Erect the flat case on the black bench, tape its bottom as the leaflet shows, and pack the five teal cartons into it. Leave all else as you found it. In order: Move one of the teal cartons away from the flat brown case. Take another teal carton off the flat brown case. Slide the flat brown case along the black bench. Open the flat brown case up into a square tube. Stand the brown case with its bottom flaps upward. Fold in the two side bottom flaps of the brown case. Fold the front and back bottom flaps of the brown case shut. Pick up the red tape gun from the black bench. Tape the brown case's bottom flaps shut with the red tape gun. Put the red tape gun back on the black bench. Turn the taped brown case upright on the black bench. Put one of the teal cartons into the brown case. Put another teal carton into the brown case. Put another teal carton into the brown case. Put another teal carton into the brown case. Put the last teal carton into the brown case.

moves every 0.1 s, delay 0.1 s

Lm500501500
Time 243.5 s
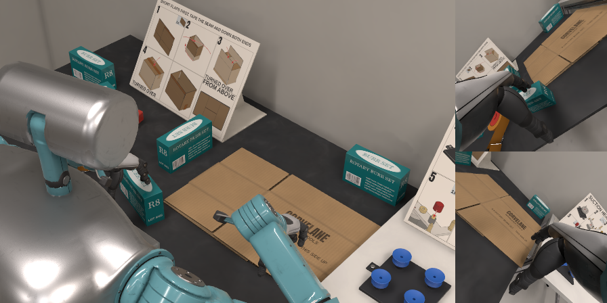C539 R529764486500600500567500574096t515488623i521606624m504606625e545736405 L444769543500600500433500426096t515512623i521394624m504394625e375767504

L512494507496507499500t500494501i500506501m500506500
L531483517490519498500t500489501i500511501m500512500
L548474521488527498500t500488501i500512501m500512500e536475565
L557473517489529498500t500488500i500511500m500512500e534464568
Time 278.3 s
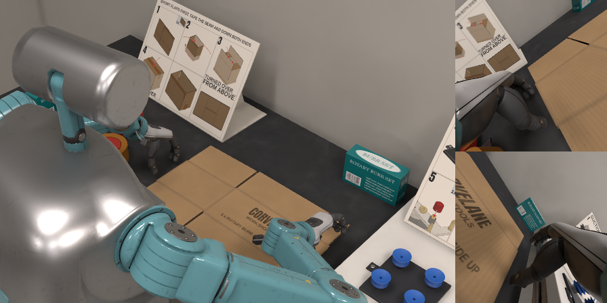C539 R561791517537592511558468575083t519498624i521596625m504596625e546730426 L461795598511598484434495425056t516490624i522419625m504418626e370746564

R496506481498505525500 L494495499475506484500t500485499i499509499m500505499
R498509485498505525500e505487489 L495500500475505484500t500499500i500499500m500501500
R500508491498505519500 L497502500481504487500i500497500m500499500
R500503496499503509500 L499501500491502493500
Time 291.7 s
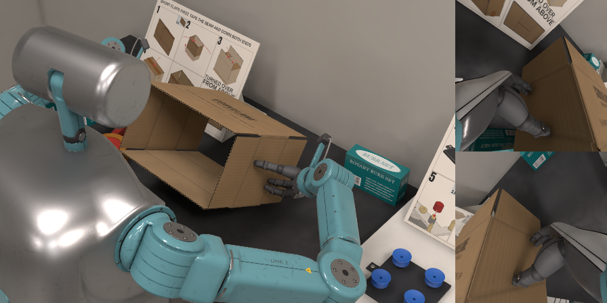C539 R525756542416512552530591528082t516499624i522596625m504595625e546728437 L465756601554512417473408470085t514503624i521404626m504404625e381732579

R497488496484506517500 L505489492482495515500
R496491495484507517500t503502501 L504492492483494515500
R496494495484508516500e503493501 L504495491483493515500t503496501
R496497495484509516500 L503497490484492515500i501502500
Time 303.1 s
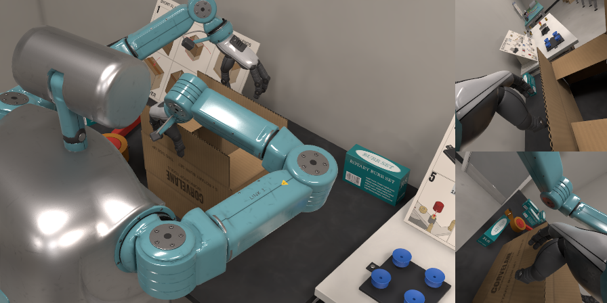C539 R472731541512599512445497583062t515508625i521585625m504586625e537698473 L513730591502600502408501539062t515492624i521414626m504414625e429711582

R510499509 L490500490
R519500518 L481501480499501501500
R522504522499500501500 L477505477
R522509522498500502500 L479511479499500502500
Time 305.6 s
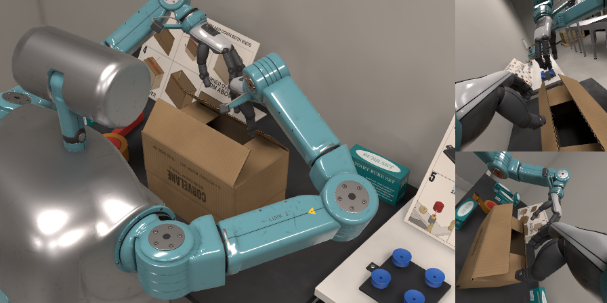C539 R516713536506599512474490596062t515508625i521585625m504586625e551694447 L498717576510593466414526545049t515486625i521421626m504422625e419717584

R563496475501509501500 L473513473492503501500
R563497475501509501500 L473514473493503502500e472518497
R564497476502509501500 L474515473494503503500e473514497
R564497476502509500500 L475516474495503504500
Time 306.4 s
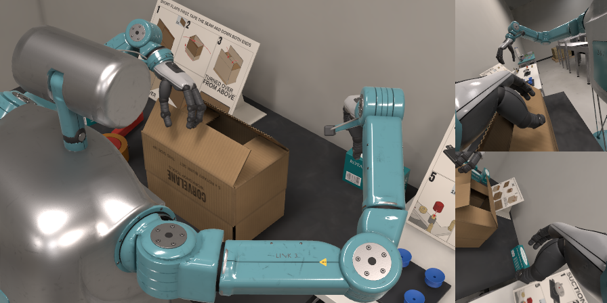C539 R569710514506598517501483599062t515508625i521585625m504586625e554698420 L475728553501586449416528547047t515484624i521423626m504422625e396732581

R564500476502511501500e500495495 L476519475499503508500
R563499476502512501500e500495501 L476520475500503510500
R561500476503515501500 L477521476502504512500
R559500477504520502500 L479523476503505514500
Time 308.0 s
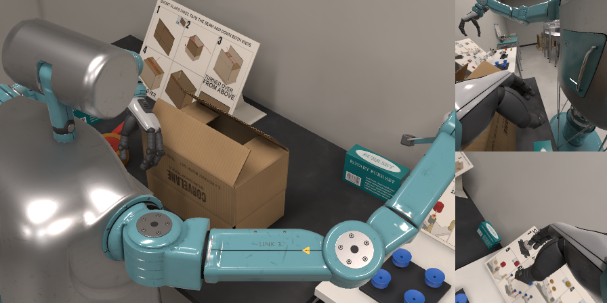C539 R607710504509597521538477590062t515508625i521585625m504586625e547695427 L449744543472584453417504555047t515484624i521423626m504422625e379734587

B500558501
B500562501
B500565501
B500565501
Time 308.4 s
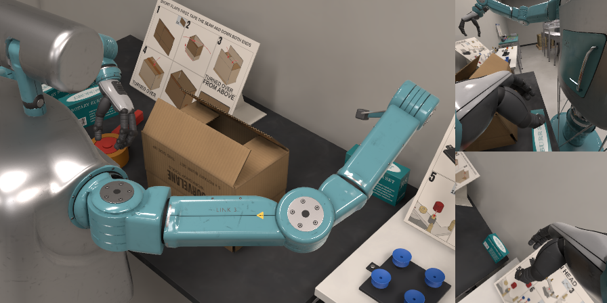C539 R587709526509597521537477590062t515508625i521585625m504586625e525695452 L429744565472584453417504555047t515484624i521423626m504422625e356734611

B500562501
B500558501
B500553500
B500546500
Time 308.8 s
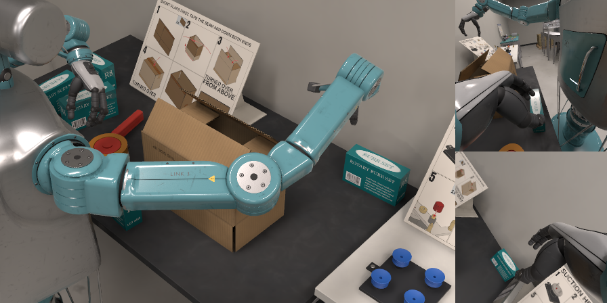C539 R571709545509597521537477590062t515508625i521585625m504586625e511695468 L413744583473584452416504555047t515484624i521423626m504422625e342734626

B500538501
B500528501
B500517500
B500507500
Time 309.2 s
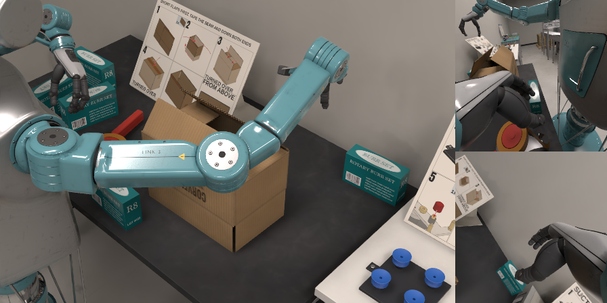C539 R559709558509597521537477590062t515508625i521585625m504586625e500695481 L401744596473584452416504555047t515484624i521423626m504422625e330734639

hold
hold
hold
hold
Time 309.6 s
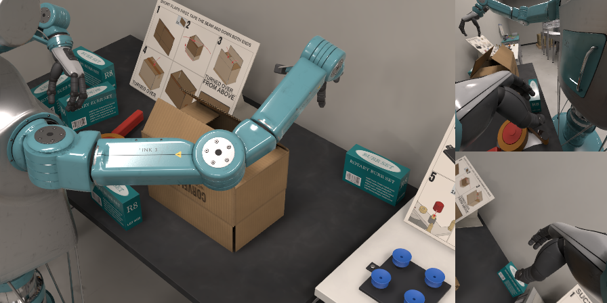C539 R558709559509597521537477590062t515508625i521585625m504586625e498695482 L400744597473584452416504555047t515484624i521423626m504422625e329734641

L512512517
L525524533
L531531540
L531532539
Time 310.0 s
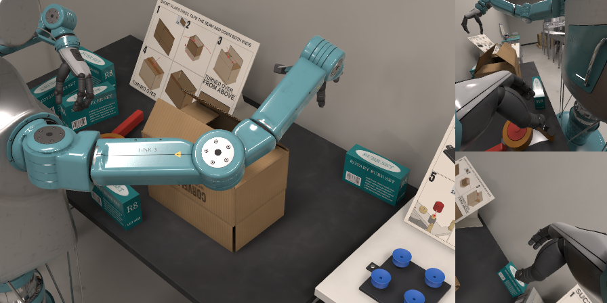C539 R558709559509597521537477590062t515508625i521585625m504586625e498695482 L405748604473583452416504555047t515484624i521423626m504422625e333736640

L529533538
L529534537
L529535537
L528538535
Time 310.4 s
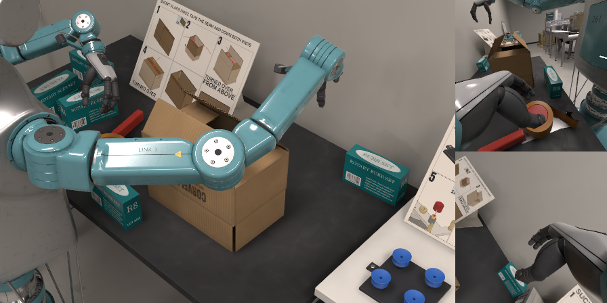C539 R558709559509597521537477590062t515508625i521585625m504586625e498695482 L417762620472583452416504555047t515484624i521423626m504422625e346738639

L525542532
L520542526
L512528516
hold
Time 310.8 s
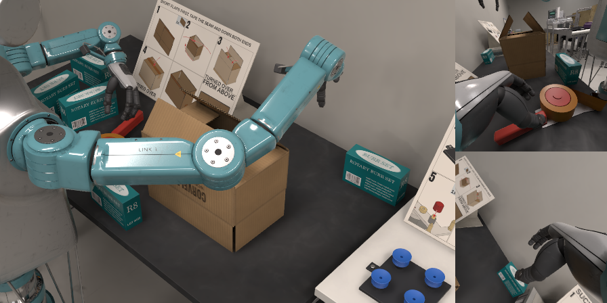C539 R558709559509597521537477590062t515508625i521585625m504586625e498695482 L428779632472583451416504555047t515484624i521423626m504422625e362738636

hold
hold
hold
L499516497501500500500
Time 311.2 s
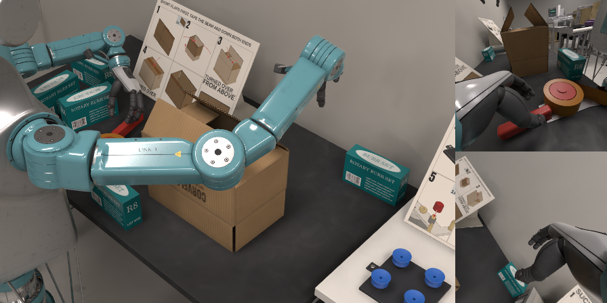C539 R558709559509597521537477590062t515508625i521585625m504586625e498695482 L429781634473583452416504555047t515484624i521423626m504422625e364737636

L498531495
L498531494
L498522495
L499511497501500499500
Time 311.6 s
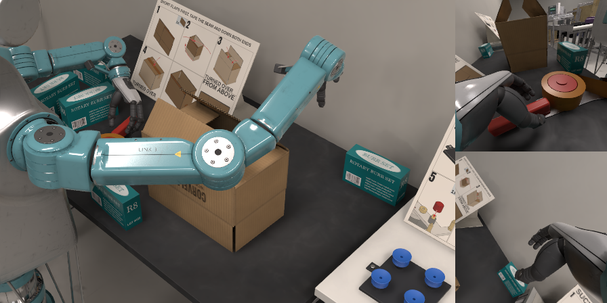C539 R558709559509597521537477590062t515508625i521585625m504586625e498695482 L428791632472584453416503555047t515484624i521423626m504422625e365740634

L499504499
hold
Lt500497500i500504500m500503500
Lt500495500i500506500m500505500
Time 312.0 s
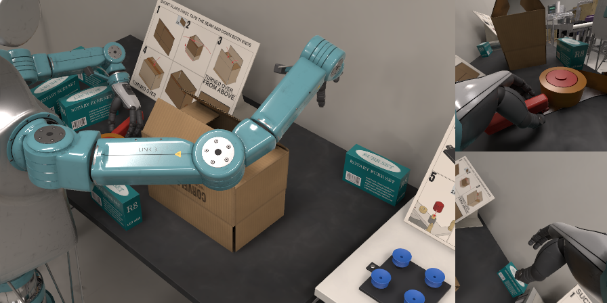C539 R558709559509597521537477590062t515508625i521585625m504586625e498695482 L428794632473584454417504555047t515484624i521423626m504423625e365741633

Li500506500m500505500
Lt500495500i500507500m500505500
Lt500496500i500507500m500505500
Lt500496500i500507500m500505500
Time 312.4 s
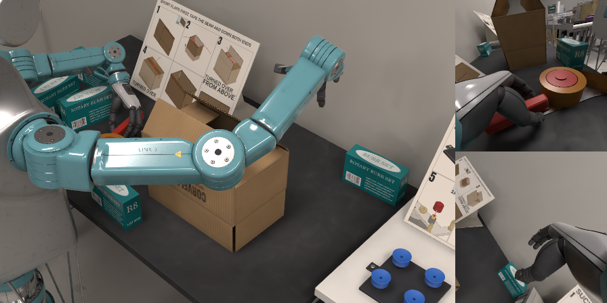C539 R558709559509597521537477590062t515508625i521585625m504586625e498695482 L428794632473584454416504555036t515480624i521430626m504428625e365741633

Lt500495500i500507500m500505500
Lt500495500i500507500m500505500
Lt500495500i500507500m500505500
Lt500495500i500502499m500505500
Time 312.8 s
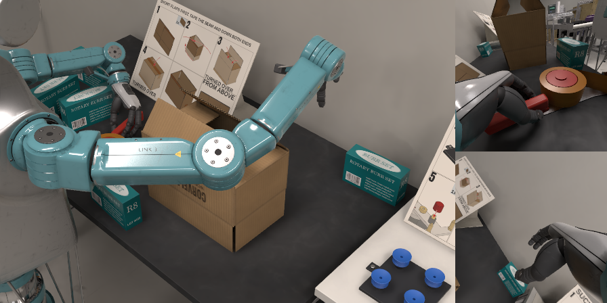C539 R558709559509597521537477590062t515508625i521585625m504586625e498695482 L428793632473584454416504555023t515474625i521438626m504434625e365741633

Lt500500499m500505500
Lm500505500
Lt500497499i500503499m500500499
Lt501486497i500509497m500502498
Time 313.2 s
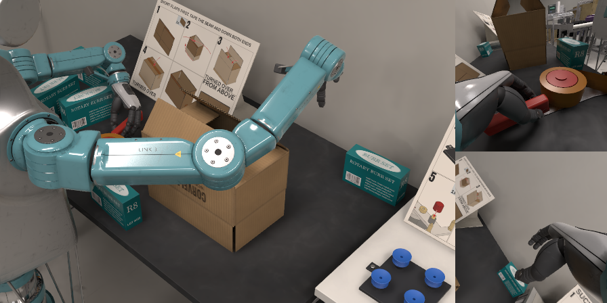C539 R558709559509597521537477590062t515508625i521585625m504586625e498695482 L428794632473584454416504555020t515474624i521439626m504440626e365741633

Lt502476493i499514495m500505497
Lt503470490i499519493m500508497
Lt502472490
Lm500509496
Li498519492
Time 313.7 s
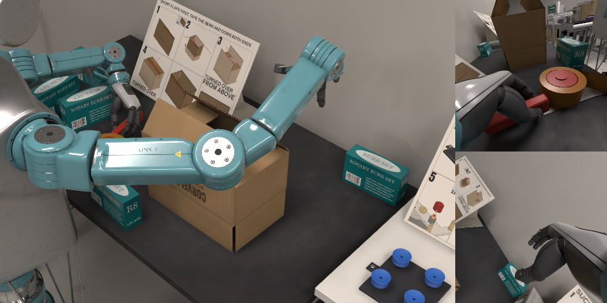C539 R558709559509597521537477590062t515508625i521585625m504586625e498695482 L428794632473584453416504555016t515471624i521440626m504440625e364741633

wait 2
L501483500507500496500
L502467500514500492500
L502456499517499489500e464493514
L504451498519500487500
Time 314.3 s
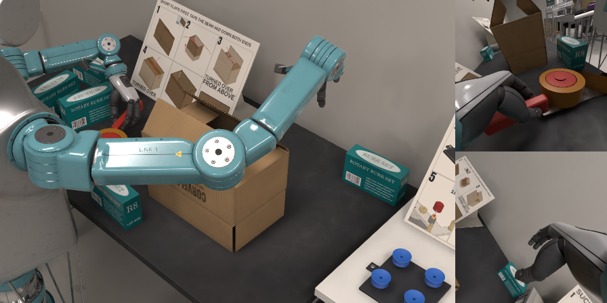C539 R558709559509597521537477590062t515508625i521585625m504586625e498695482 L429783632482593468416502555016t515470624i520439626m503440625e354740637

L507449499521501486500
L509451500521502485500
L510455501521503485500
L511461501521504485500
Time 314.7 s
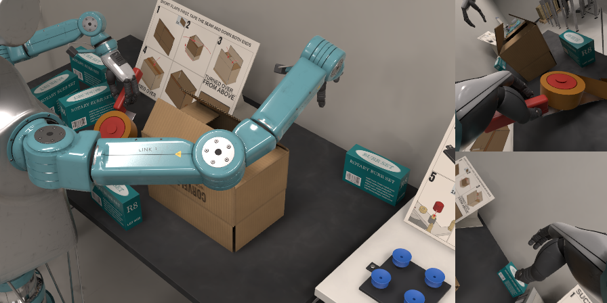C539 R558709559509597521537477590062t515508625i521585625m504586625e498695482 L433763633502600499418502558016t515470624i520439626m503440625e347735641

L511468501520504485500
L510474501520504484500
L509479501520503483500
L507485500520503483500
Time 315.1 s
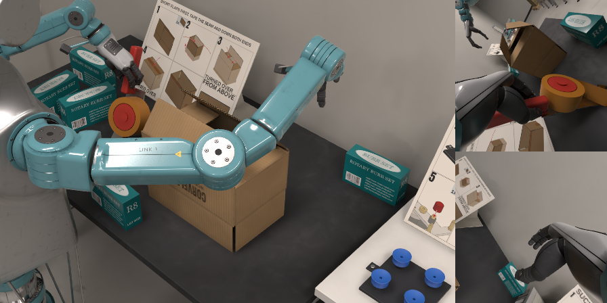C539 R558709559509597521537477590062t515508625i521585625m504586625e498695482 L438753635523594525422502562016t515470624i520439626m504440624e345733642

L505490500519503483500
L503495499519503483500
L501494498517503484500
R499500500501500501500 L501486498513503487500
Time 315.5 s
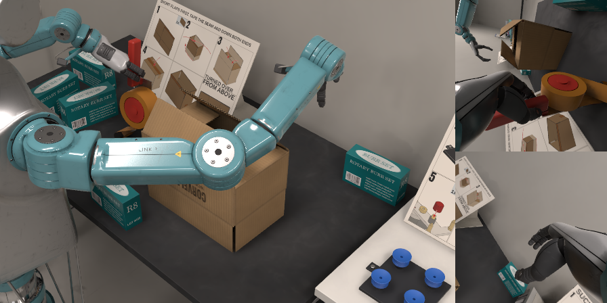C539 R558709559509597521537477590062t515508625i521585625m504586625e498695482 L441749636546575548425503566016t515470624i520439626m504440625e337735641

R495501500502501505500t500495500i500505500m500505500 L505473498508501490500
R486502500505501512500t500489500i500511500m500510500 L512457495
R475504500507501517500t500488500i500512500m500512500 L518446492500500497500
R465505500507502518500m500508500 L522442488499500498500
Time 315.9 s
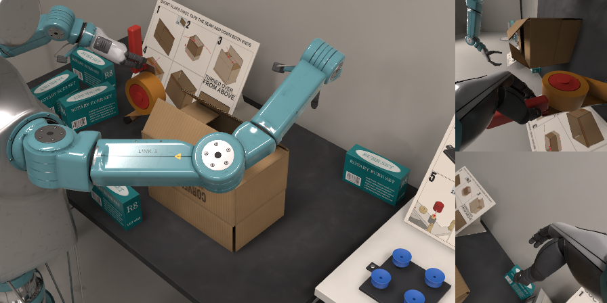C539 R553710560498596526541477588077t515501625i521593626m504593625e498696481 L444735635555564554427505568016t514470624i520440626m504439625e338735641

R456506501507502517500 L524444485498499499500
R452506501507501515500 L526445482498499499500
R452506501506501514500 L527446481499499498500
R452506502505501514500 L528447480
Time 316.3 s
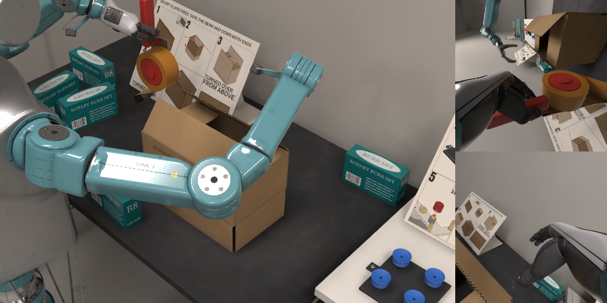C539 R532713561476590537549478584088t515495625i521598626m504599625e496703468 L456709627555564554426508567016t514470624i520440625m504439625e364722644

R452506503505501513500 L529448479499499498500
R452507502506501513500e491502474 L530449478
R452507502506501513500e491500476 L531450478499500498500
R452507502506501514500 L533451477499500498500
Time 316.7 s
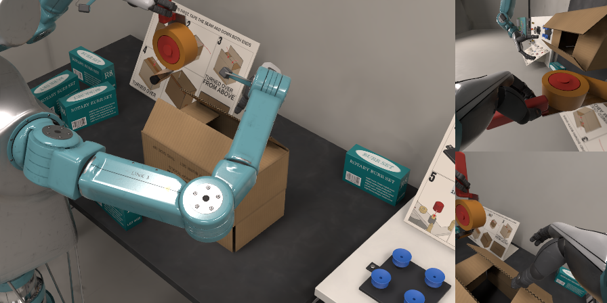C539 R514715563463582544554481582088t515495625i521598626m504599625e493704460 L468690619556564553425510566016t514470624i520440625m504439625e379710641

R452507502506500514500 L534452478499499498500e531453480
R453508501506501516500 L537454478498499497500e527453477
R458507501507501518500 L540461480498499497500
R467506501508501519500 L545477486498499497500
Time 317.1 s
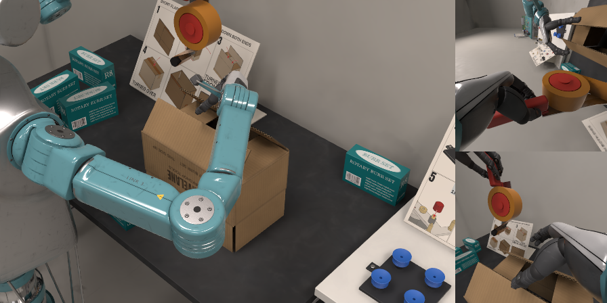C539 R493717564447568551559486579088t515495625i521598626m504599625e489704451 L483671610556564553425513565016t513470624i520440625m504439625e393691632

R479505501507501516500 L541490492498499497500
R490503500504501509500 L523498498499499497500
L506499501
hold
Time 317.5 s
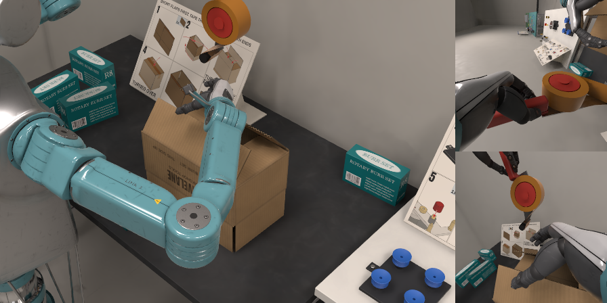C539 R485718564437552557563490577088t515495625i521598626m504599625e487705447 L496667606557564552424515563016t513470624i520440625m504439625e402683621

hold
Lt506474491
hold
B499498500
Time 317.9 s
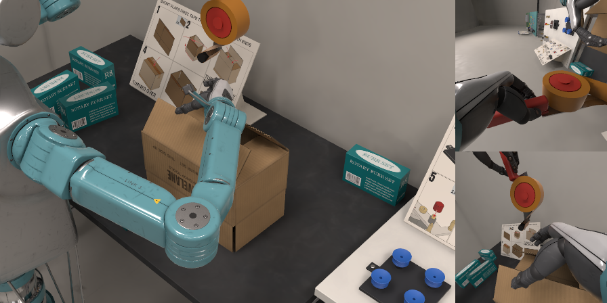C539 R485718565437553557562490578088t515495625i521598626m504599625e486705447 L496667607557563552424516563016t514470624i520440625m504439625e402684621

B497491498
B493481496
R501500498 B488470495
B484460493
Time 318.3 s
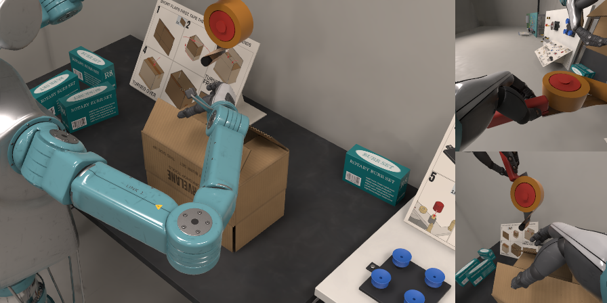C539 R488718559438553558563490577088t515495625i521598626m504599625e488705443 L498667601558563552425516564016t514470624i520440625m504439625e404684617

B480452491
B478446490
B477443490
B477441490
